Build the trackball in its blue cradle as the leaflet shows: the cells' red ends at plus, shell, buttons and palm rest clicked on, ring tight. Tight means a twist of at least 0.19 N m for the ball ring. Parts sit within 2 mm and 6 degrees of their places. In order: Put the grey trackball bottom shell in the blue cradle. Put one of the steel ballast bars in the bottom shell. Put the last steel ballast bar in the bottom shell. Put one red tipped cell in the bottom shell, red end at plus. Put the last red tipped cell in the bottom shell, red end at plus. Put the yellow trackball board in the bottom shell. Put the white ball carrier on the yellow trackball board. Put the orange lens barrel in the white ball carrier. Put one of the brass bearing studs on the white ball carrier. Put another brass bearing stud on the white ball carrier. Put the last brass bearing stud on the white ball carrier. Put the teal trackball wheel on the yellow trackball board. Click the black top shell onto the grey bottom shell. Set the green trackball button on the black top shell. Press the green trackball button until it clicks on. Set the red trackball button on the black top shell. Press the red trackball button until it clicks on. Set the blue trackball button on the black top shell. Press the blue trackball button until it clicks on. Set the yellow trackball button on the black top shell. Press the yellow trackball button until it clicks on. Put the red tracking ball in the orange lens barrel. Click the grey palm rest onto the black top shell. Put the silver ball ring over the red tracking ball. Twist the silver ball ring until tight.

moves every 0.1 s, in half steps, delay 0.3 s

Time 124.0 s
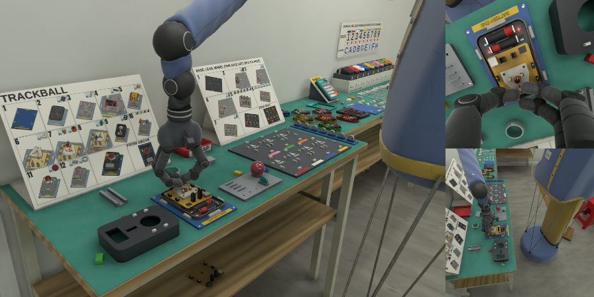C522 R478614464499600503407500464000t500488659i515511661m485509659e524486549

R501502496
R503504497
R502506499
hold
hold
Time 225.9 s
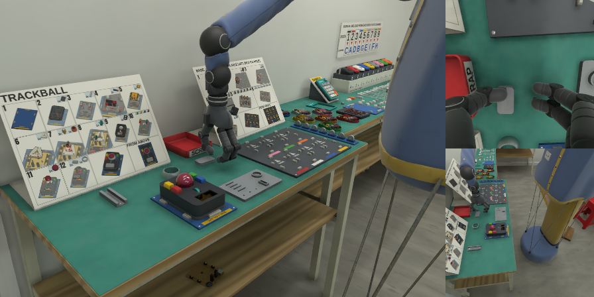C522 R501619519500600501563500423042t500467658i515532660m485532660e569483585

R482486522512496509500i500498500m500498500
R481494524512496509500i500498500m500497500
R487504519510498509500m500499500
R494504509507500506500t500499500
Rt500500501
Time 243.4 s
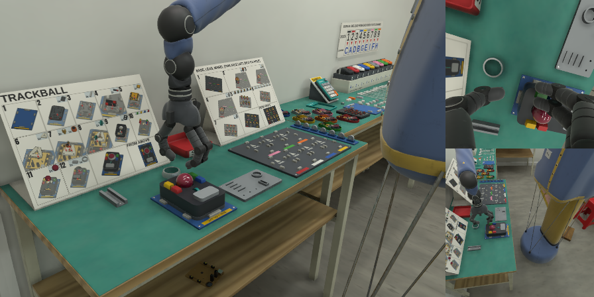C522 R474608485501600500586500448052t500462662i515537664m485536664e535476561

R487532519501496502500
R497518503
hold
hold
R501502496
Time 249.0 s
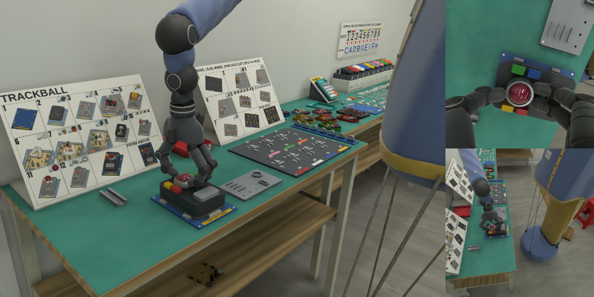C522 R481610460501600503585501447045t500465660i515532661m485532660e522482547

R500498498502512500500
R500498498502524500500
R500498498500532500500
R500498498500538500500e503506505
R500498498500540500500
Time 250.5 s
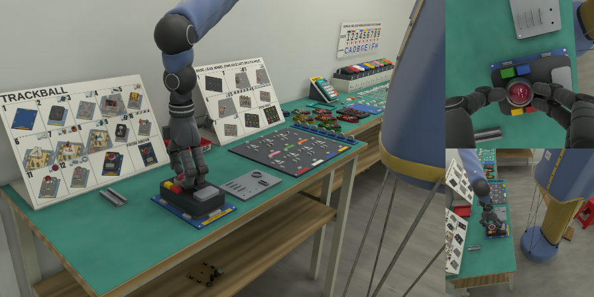C522 R481610460502600502549501413045t500464659i515531661m485532660e522480546

hold
Rt500505498i500495498m500497499
Rt500501500i500499500m500499500
R500496498t500499501i500501500m500501500
R500492498t500497505i500503500m500503501
R501486496500500502500t500497505i500504500m500504502
R501484496497498503500t500500501i500502500m500501500
R503488497497484503500t500503495
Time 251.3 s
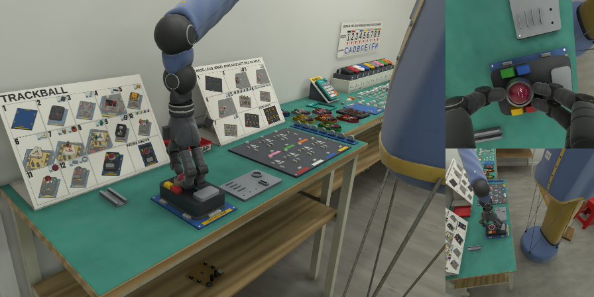C522 R481610460502600502550501413045t500464660i515532661m485532660e522480547

R503494497500468502500
R500498498500446500500i500500499
R500498498500426500500e497478495
R500498498500412500500
R500496498500406500500
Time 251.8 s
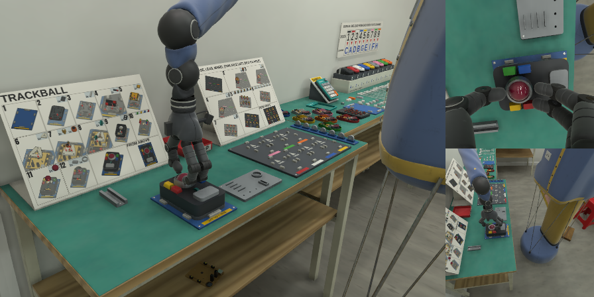C522 R481607460500600501560501420047t500464660i515535661m485534661e523478548

R502498499500404500500e496474491
R502498499500402500500
R500498498500402500500
R500498498500402500500e496472491
R500498498500404500500
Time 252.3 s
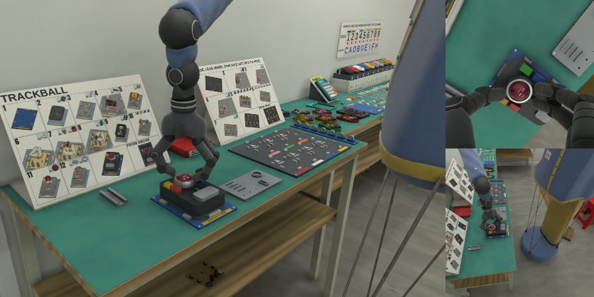C522 R481608460500600501599501490047t500465659i515534660m485534660e522471545

R500496498500408500500
R502498499500422500500e497478489
R500496498498436500500
R500498498500454500500
R500498498500470500500
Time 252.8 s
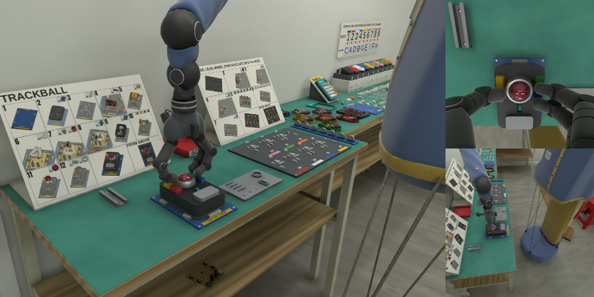C522 R481608460499600501568500573047t500465659i515534660m485534660e520463542

R501498496500486500500
hold
hold
hold
R502504499
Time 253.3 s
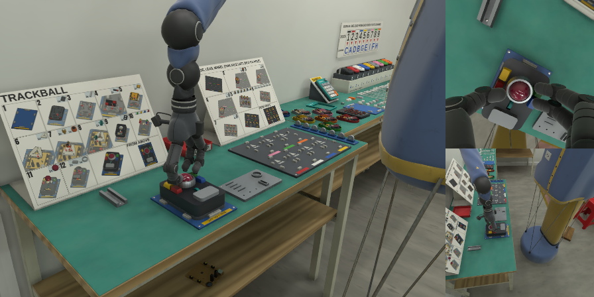C522 R481608460499600500535500594047t500465659i515534660m485534660e519459540

R500510500t500503500i500496500m500497500
R500508498t500504500i500495500m500496500
Rt500503500i500495500m500495500
Rt500499500i500501500m500499499
R502500499t500501499i500499499m500498498
hold
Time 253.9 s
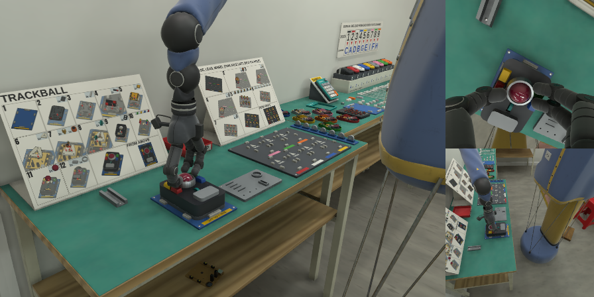C522 R481609460499600500535500594043t500466659i515531660m485532661e519460540

Rt500504499i500497499m500496499
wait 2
R500498498500514500500
R500500498500534500500
R500500498500558500500e502516507
R500500498500576500500
R500500498500588500500
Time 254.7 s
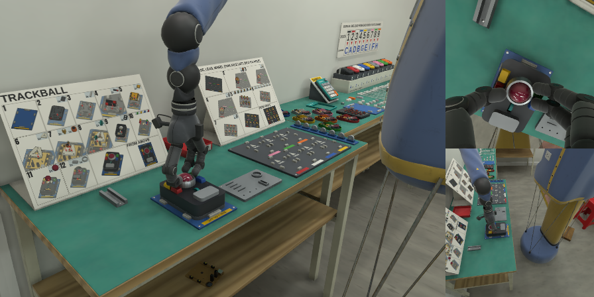C522 R481609460499600500546500589043t500466659i515531660m485531660e520462541

R500500498500594500500
R500500498502594500500
R500498498502594499500e503530511
R500500498500596500500
R501500496500596500500e507530512
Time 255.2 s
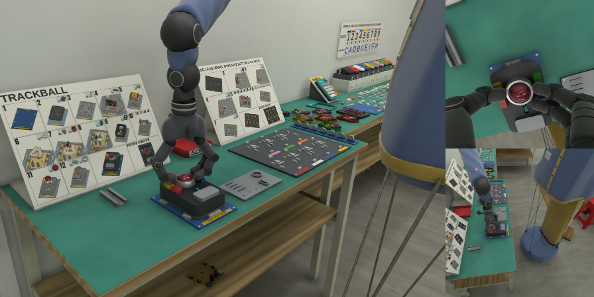C522 R481609460499600500596501527043t500466659i515531660m485531660e521469545

R501500496500594500500
R501500496502594500500
R500500498502594500500e506532510
R499500496500594500500
R499502496500594500500e506528510
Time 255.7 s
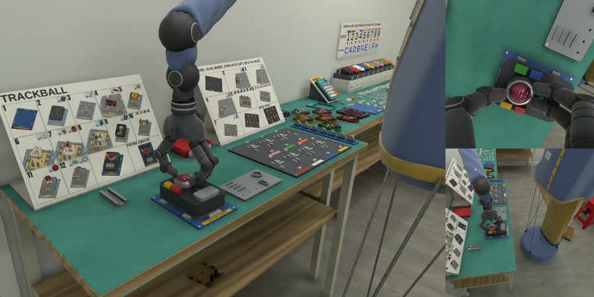C522 R481609460500600500585500448042t500466658i515530659m485531660e523475547

R500502498500594500500
R500502498500596500500
R500500498500596500500e510530511
R501500496500594500500
R501500496500594500500
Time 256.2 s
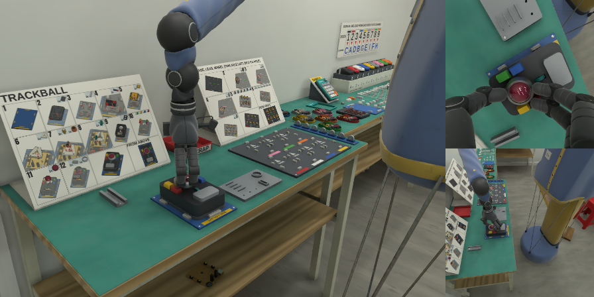C522 R481609460500600500503500400042t500466658i515530659m485531660e525485550

R501500496502594500500e503526503
R501500496502594500500
R501500496500594500500
R500500498500592500500e507510506
R500500498500580500500e493464494
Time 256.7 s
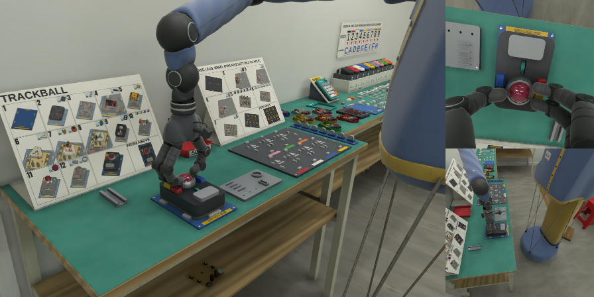C522 R481609460500600500429500430042t500466658i515530659m485530660e526490551

R501500496500564500500e486442488
R501500496500546500500
R500500498500528500500t500502499m500498500e500498500
R500500498500512500500t500501500i500499500m500499500
Rt500499500i500501500m500501500
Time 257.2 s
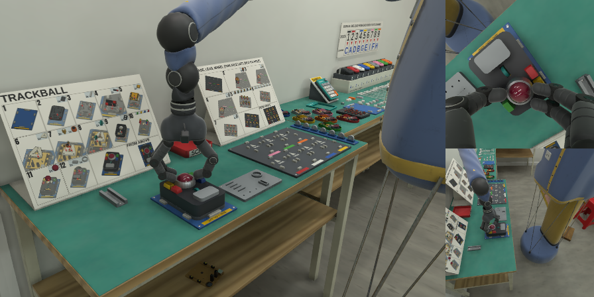C522 R481609460500600500400500500041t500466658i515530659m485530660e525485551

Rt500497500i500503500m500503500
hold
Rt500499500
Rm500501500
Ri500501500m500501500
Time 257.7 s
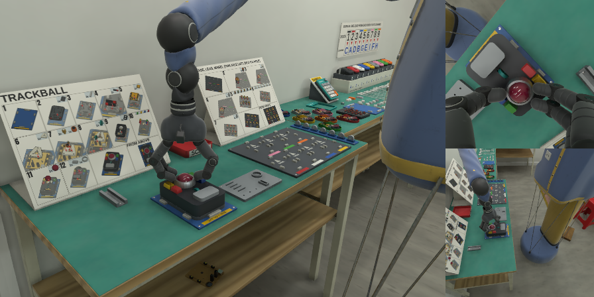C522 R481609460500600500400500505045t500464658i515532659m485532660e525485551

hold
Ri500501500
Ri500501500
R500496498i500501501
R500490498
R500486498500496500500
R501490496500482500500
R501494496500462500500
R500498498500440500500
R500498498500422500500e495474495
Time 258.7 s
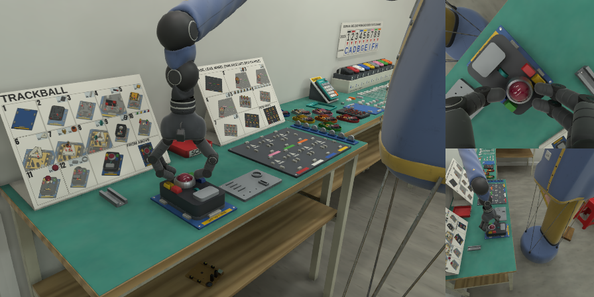C522 R481608460500600500400500504047t500464658i515535660m485534660e525484551

R500498498500412500500
R501496496500408500500
R502498499500406500500e494476490
R500498498500406500500
R500498498500406500500e493474488
